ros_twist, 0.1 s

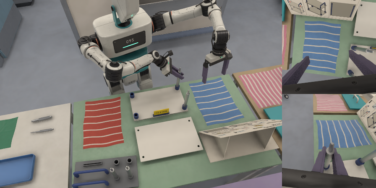R 342 266 151, 34 65 -68, 88 -47 0, 19. L 506 372 257, 17 1 -99, 2 -100 0, 128. Base. Camera 1022 -284 1142, -55 20 -81, 41 91 -5

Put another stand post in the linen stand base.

right_twist: {linear: {x: 0.001, y: -0.003, z: -0.023}, angular: {x: 0.00, y: 0.00, z: 0.00}}
right_gripper: {position: 0.000}
left_twist: {linear: {x: 0.000, y: 0.000, z: 0.000}, angular: {x: 0.00, y: 0.00, z: 0.00}}
left_gripper: {position: 0.128}
cmd_vel: {linear: {x: 0.000, y: 0.000}, angular: {z: 0.00}}
